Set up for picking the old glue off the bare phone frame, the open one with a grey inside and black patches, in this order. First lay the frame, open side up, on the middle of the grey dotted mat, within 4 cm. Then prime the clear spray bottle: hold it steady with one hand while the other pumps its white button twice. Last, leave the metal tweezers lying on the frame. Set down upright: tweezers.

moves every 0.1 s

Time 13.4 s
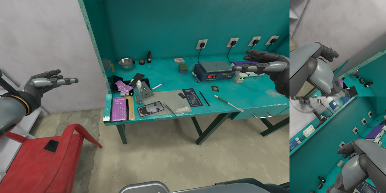C548 R578552333434524571573501568096t517487622i529606624m506607625r482607621e595611227 L429565330556529577583479448096t517513622i529394624m506393625r482393621e374554207

hold
Rm500498500
Rm500481499r501490501
Rm500456486r504458495
Ri500499500m500445464r505437468
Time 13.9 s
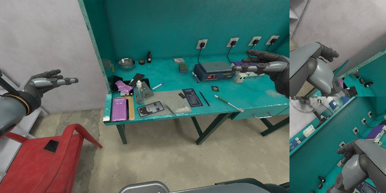C548 R578552333434524571573502568086t517487622i529606624m506573617r485578620e595611227 L429565330556529577583479448096t517513622i529394624m506393625r482393621e374554207

Rm500458457r504449448
Rm500481469r501477454
hold
Rm500499494r500500492
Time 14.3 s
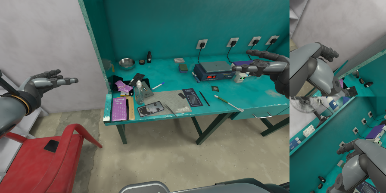C548 R578552333434524571573502568071t517487622i529605624m506544579r487540569e595611227 L429565330556529577583479448096t517513622i529394624m506393625r482393621e374554207

Ri500499501m500500495
R494506502500498498500t500506502i499489502
R486516506499494494500t500511502i498484502
R477524509498491490500t500512501i499487500
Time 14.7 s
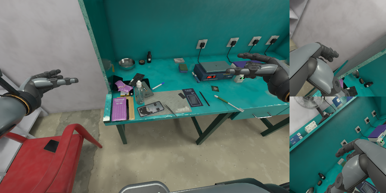C548 R575555334432527568571499571061t517492623i528595626m506544575r487540567e595611227 L429565330556529577583479448096t517513622i529394624m506393625r482393621e374554207

R472530511498489488500t500511500i500498499
R470533512498488487500t500503500i500499500
R468535512497487487500i500498500
R467535512497486487500t500504500i500493500m500500499r500500499e506497507
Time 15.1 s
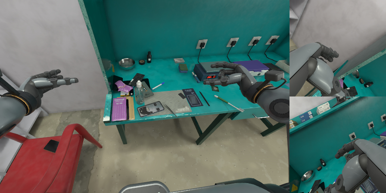C548 R561571339427544552554489584049t517500624i527589625m506544575r487540567e596610225 L429565330556529577583479448096t517513622i529394624m506393625r482393621e374554207

R467535513497486486500t500502500i500499500m500500501r500500501e508497512
R467535513498487486500t500504500i500497500m500501500r500500499
R467535513498487486500t500500499i500503500m500500501r500500501
R467535512497487486500
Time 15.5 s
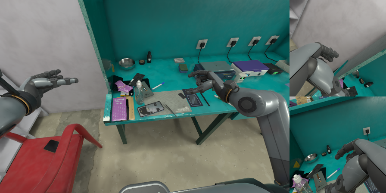C548 R546587344429561536533483593045t517504623i527587625m506544575r487540567e600608231 L429565330556529577583479448096t517513622i529394624m506393625r482393621e374554207

R467535513497487486500t500499500e509496527
R467534513497487487500e505498530
R466534513498487487500e503498532
R466534513498487486500e501497534
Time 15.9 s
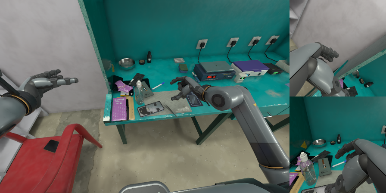C548 R534601348435573522513482598047t517503624i527589625m506544575r487540567e602607243 L429565330556529577583479448096t517513622i529394624m506393625r482393621e374554207

R466535513497487486500e498498536
R467537512497487486500e495499535
R468541511498487487500e491501532
R472542509498489488500e489502526
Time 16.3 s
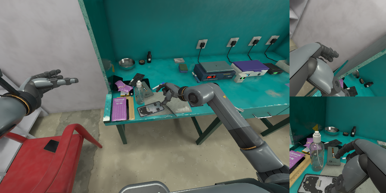C548 R518620353450587506488486598047t517503624i527589625m506544575r487540567e600606258 L429565330556529577583479448096t517513622i529394624m506393625r482393621e374554207

R477542506498491490500e488503519
R482538503499492492500e493500515
R487532502499494495500e500495514
R494520501500497497500e503494510
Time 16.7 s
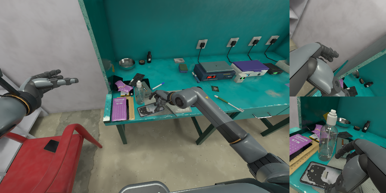C548 R512636354459591499476490597047t517503624i527589625m506544575r487540567e597606266 L429565330556529577583479448096t517513622i529394624m506393625r482393621e374554207

R498508500
R500501500
hold
hold
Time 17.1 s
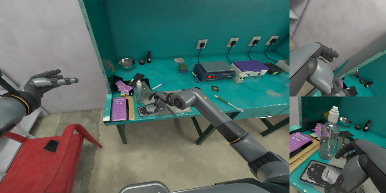C548 R511637354460592500476490596047t517503624i527589625m506544575r487540567e598605267 L429565330556529577583479448096t517513622i529394624m506393625r482393621e374554207

R499504502498500499500
R497511506496500498500
R496516509494501498500
R496518510493501498500
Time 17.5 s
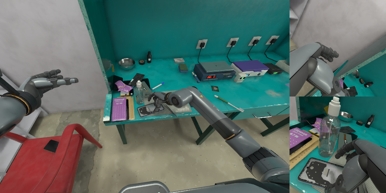C548 R510642356462592494476497597047t517503624i527589625m506544575r487540567e595605270 L429565330556529577583479448096t517513622i529394624m506393625r482393621e374554207

R496517509494501498500
R496515508495501498500
R497510505496501498500
hold
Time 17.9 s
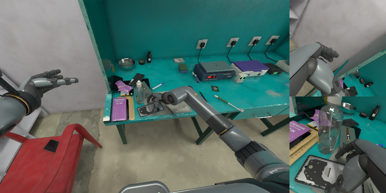C548 R509647359465593488477504597047t517503624i527589625m506544575r487540567e591606275 L429565330556529577583479448096t517513622i529394624m506393625r482393621e374554207

R501500500500500500500
hold
hold
R500501500
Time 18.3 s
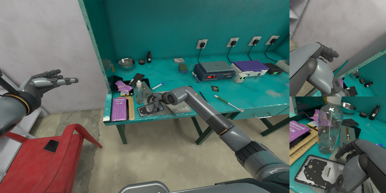C548 R509647359464593488477504597047t517503624i527589625m506544575r487540567e591606275 L429565330556529577583479448096t517513622i529394624m506393625r482393621e374554207

R500504500500499500500
R500506499
R500506499
R500506500
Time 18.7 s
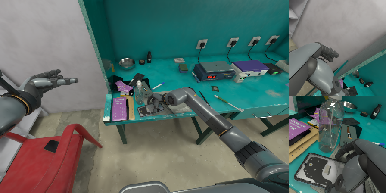C548 R509650359464593488476504597047t517503624i527589625m506544575r487540567e591606275 L429565330556529577583479448096t517513622i529394624m506393625r482393621e374554207

R500506500
R500506500
R500500500
Rt499502500
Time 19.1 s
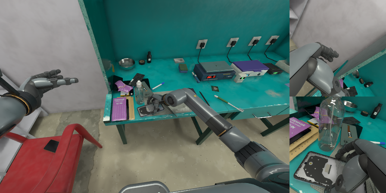C548 R509650359464593487476504597048t517502624i527590625m506544575r487540567e591606275 L429565330556529577583479448096t517513622i529394624m506393625r482393621e374554207

Rt499503500i500499500
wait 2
Rt500502500
Ri500498500
Rt500507500i499492500m500500498r500500498
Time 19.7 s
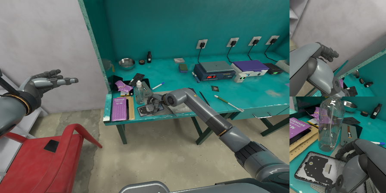C548 R509650359464593488476504597047t516504623i527590625m506544575r487540567e591606275 L429565330556529577583479448096t517513622i529394624m506393625r482393621e374554207

R500501500m500500497r500500497
Rt500507500i499492500m500500497
Rt501508500i500493500m500500497r500500497
R500503500t501509500i500493500m500500497
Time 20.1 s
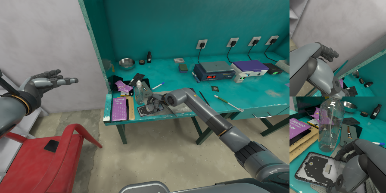C548 R509650359464593488476504597038t517509623i527583625m506544572r487540564e591606275 L429565330556529577583479448096t517513622i529394624m506393625r482393621e374554207

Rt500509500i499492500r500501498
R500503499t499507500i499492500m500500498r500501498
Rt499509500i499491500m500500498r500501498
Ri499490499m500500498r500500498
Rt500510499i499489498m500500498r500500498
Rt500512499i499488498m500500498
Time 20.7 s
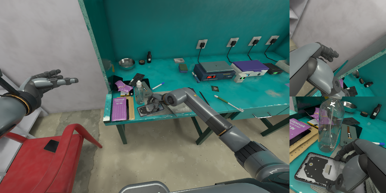C548 R509650359464593488476504597035t517512624i527582625m506544567r487541560e591606275 L429565330556529577583479448096t517513622i529394624m506393625r482393621e374554207

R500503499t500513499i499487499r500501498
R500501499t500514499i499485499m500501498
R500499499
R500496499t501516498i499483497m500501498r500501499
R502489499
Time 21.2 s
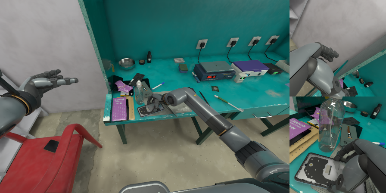C548 R509649358465593487476504597035t516512624i527582625m506545565r487542558e591606275 L429565330556529577583479448096t517513622i529394624m506393625r482393621e374554207

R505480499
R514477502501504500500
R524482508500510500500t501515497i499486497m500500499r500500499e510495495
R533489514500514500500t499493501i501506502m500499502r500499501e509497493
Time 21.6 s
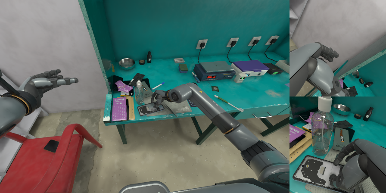C548 R513642359464593490481503598012t518527622i525566622m506545564r486543558e595603275 L429565330556529577583479448096t517513622i529394624m506393625r482393621e374554207

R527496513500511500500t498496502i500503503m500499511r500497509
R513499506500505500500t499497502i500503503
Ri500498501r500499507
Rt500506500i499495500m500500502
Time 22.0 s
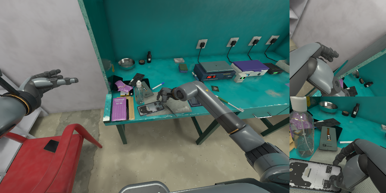C548 R522640363463593494493504600012t517526623i525566625m506544574r487540566e597603273 L429565330556529577583479448096t517513622i529394624m506393625r482393621e374554207

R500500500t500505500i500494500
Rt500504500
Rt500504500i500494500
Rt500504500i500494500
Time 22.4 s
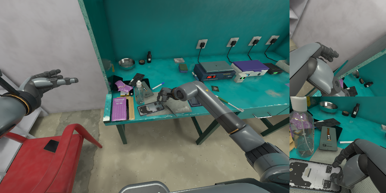C548 R522640363463593494493504600005t517531623i525560625m506544575r487540567e597602273 L429565330556529577583479448096t517513622i529394624m506393625r482393621e374554207

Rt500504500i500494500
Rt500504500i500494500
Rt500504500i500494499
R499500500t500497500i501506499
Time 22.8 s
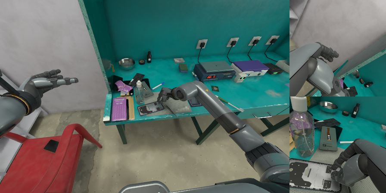C548 R522640363463593494493504600000t517537624i524552625m506544575r487540567e597602273 L429565330556529577583479448096t517513622i529394624m506393625r482393621e374554207

R496501499500499500500t500490500i502517501
R493502498500498500500t500484500i502520500
R492502498500497500500t500482500i502519500
R492502498500497500500t500481500i502517499
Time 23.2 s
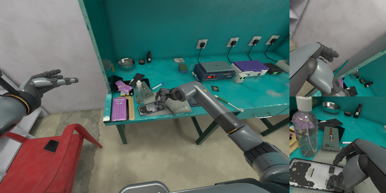C548 R520641363463593493491504600015t517525624i525569625m506544575r487540567e596603274 L429565330556529577583479448096t517513622i529394624m506393625r482393621e374554207

R491502498500497500500t500482500i502517500
R491503498500497500500t500487500i501512500
R490503498500497500500
R490503497500497500500
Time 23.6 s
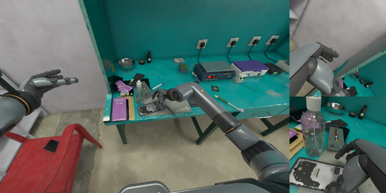C548 R516642362464593491486504599045t517505624i527588625m506544575r487540567e595603275 L429565330556529577583479448096t517513622i529394624m506393625r482393621e374554207

R490503497500497500500
R490502498500497500500
R491502498500497500500
R492504498500497500500
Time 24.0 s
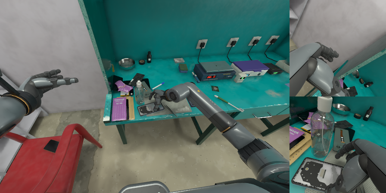C548 R511643361464593490481504598046t517504624i527589625m506544575r487540567e593604277 L429565330556529577583479448096t517513622i529394624m506393625r482393621e374554207

R494505499
R495506499500498500500
R497506499e496504498
R498506500
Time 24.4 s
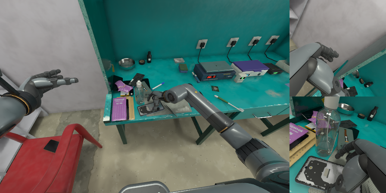C548 R509645360465593489478504598046t517504624i527589625m506544575r487540567e592605277 L429565330556529577583479448096t517513622i529394624m506393625r482393621e374554207

R500506500
R500505500
R500503499
hold
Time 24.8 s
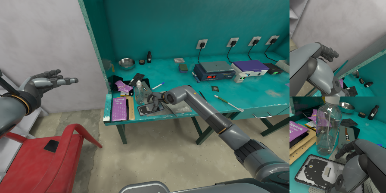C548 R509648360465593489479504598046t517504624i527589625m506544575r487540567e591605277 L429565330556529577583479448096t517513622i529394624m506393625r482393621e374554207

hold
hold
R501501500
R501503500500501500500
R501505500500502500500
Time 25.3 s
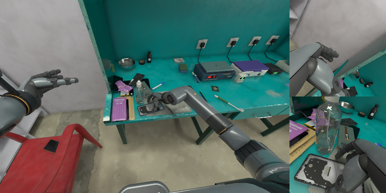C548 R509648360465593489480504598046t517504624i527589625m506544575r487540567e591605276 L429565330556529577583479448096t517513622i529394624m506393625r482393621e374554207

R500506499
R500506500
R500506500
R500506500
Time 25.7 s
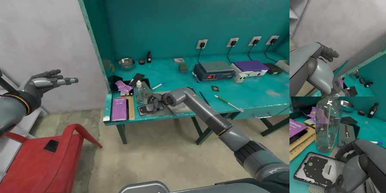C548 R509651360464593489480504598048t517502624i527589625m506544575r487540567e591606276 L429565330556529577583479448096t517513622i529394624m506393625r482393621e374554207

R500499500
hold
Rt499503500
hold
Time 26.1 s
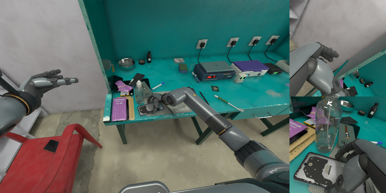C548 R509650360464593489480504598047t517503624i527589625m506544575r487540567e591606276 L429565330556529577583479448096t517513622i529394624m506393625r482393621e374554207

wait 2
Rt501500500i500496500
Rt500499500
Ri500495500
Ri500495500
R500501500
Ri500495500
Ri500495500
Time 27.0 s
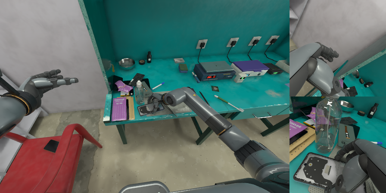C548 R509650360464593489480504598045t517502623i527583625m506544575r487540567e591606276 L429565330556529577583479448096t517513622i529394624m506393625r482393621e374554207

R500502499
Ri500495500
Ri499495500
Rt500502500i500499500
Rt500509501i499492499m500500499r500500499
Rt501517501i499485498m500500497r500500497
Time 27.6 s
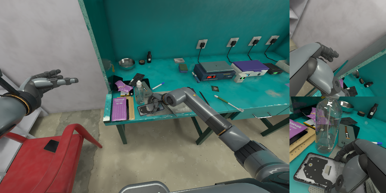C548 R509650360464593490480503598043t517502623i527580625m506544575r487540567e591606276 L429565330556529577583479448096t517513622i529394624m506393625r482393621e374554207

R501501500t501515500
Rt500513500i499485498m500500497r500500497
Rt500513499i499485497m500500497r500500497
R500502499t500514499i499484497m500500497r500500497
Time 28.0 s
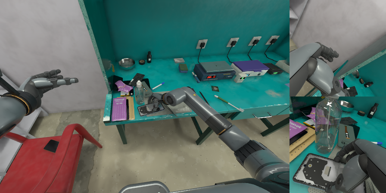C548 R509650360464593489480504598037t518508624i526578625m506544571r487540563e591606276 L429565330556529577583479448096t517513622i529394624m506393625r482393621e374554207

Rt500515499i499483497m500500497r500500497
Rm500500497r500500497
hold
R501501499m500500497r500501498
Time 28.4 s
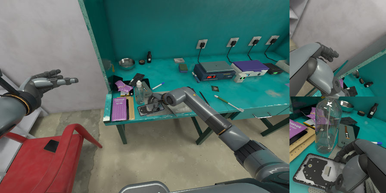C548 R509650360464593489481504598037t517508624i526578625m506544567r487540559e591606276 L429565330556529577583479448096t517513622i529394624m506393625r482393621e374554207

R501499499
R500496499
R501492500m500501498r500501499
R503484499
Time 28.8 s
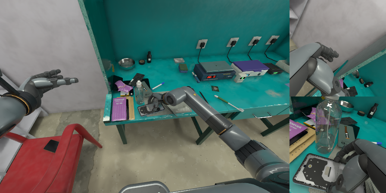C548 R509649360465593489480504598037t516508624i526578625m506544565r487542558e591605276 L429565330556529577583479448096t517513622i529394624m506393625r482393621e374554207

R508478499500502500500
R517479504500506501500
R527484510500510501500e510496494
R534491515500513500500e508497493
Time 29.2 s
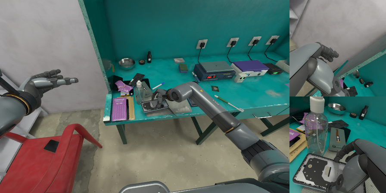C548 R516641362463593492488504599037t516508624i526578625m506545563r487542557e596603275 L429565330556529577583479448096t517513622i529394624m506393625r482393621e374554207

R537496519500515500500e507497494
R534499521500516500500e504498498
R528500523500517500500e499500502
R523500524500518500500
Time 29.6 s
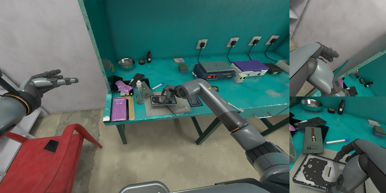C548 R529640370462593499508504600037t516508624i526578625m506545563r487542557e597602274 L429565330556529577583479448096t517513622i529394624m506393625r482393621e374554207

R521502524500517500500
R519504522501516500500
R515507518501513500500
R508514510500508499500
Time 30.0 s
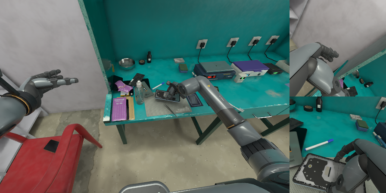C548 R539642381463593509534504594037t516508624i526578625m506545563r487542557e594602277 L429565330556529577583479448096t517513622i529394624m506393625r482393621e374554207

R503517504
R501510501
hold
R500499499
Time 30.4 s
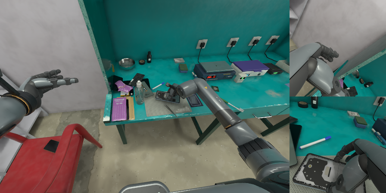C548 R539647382464593510537504593037t516508624i526578625m506545563r487542557e593603277 L429565330556529577583479448096t517513622i529394624m506393625r482393621e374554207

hold
hold
hold
R500501499e498504497
R500503498
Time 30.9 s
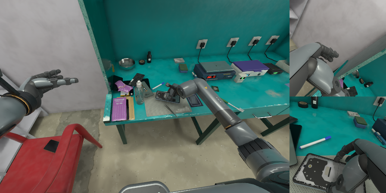C548 R539647382464593510537504593037t516508624i526578625m506545563r487542557e593604277 L429565330556529577583479448096t517513622i529394624m506393625r482393621e374554207

R499505498
R499505498
R499505497
R500504497
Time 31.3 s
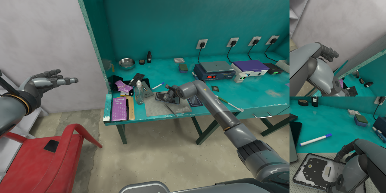C548 R539649381464593510537504593037t516508624i526578625m506545563r487542557e592605276 L429565330556529577583479448096t517513622i529394624m506393625r482393621e374554207

R500504498
R500505499
R500499500
hold
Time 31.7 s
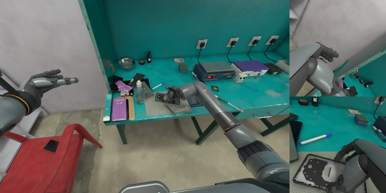C548 R539650381464593510537504593037t516507624i526577625m506545563r487542557e593605276 L429565330556529577583479448096t517513622i529394624m506393625r482393621e374554207

hold
hold
hold
hold
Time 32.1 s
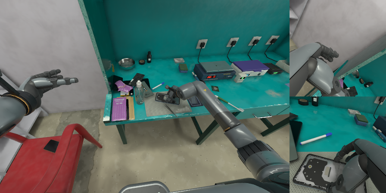C548 R539650381464593510537504593037t516507624i526577625m506545563r487542557e593605276 L429565330556529577583479448096t517513622i529394624m506393625r482393621e374554207

R500500500t502515499i499485497r500501499 L505507505500502501500r500503500
Rt501510500i499492499m500499503r500500502 L510514510501504502500t500495501i500503501m500501500
Rt501501500i500504500m500498507r500498506 L513518513501506502500t500498501i500502501m500502500r500502500
R500500500t501496500i501512500m500500508r500498506 L514519514501506502500t500494502i500504501m500504500
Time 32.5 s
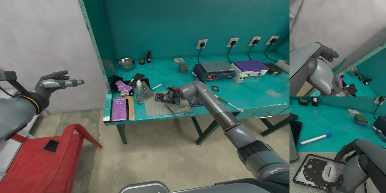C548 R539650381464593510537504593037t516508624i526578625m506544567r487542559e593605276 L432569333560529575580481443096t517509623i529396624m506394625r482396621e372550212

Rt501494500i501513500m500501507r500499506 L514519513501506502500t500501500i500501500m500501500
Rm500501505r500500505 L513518512501506502500i500499500
R500498500t500495499i500503500m500500503 L511517512501505502500e500486526
R499489499 L512519514501505502500e497513524
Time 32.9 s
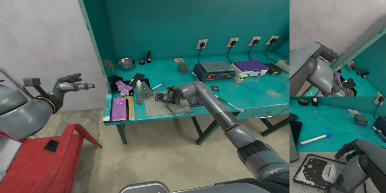C548 R539650380464593510537504593049t517502624i528590625m506544574r487541566e593605276 L438577339565530570575485436096t517510623i529399625m506395625r482396621e372541223

R499477500t500499499 L515521516501507502500
R495466499502498499500t500501500 L517524517501508502500
R490459499503495498500 L519526518501508503500
R485457498505492496500e503490509 L520527518501508503500
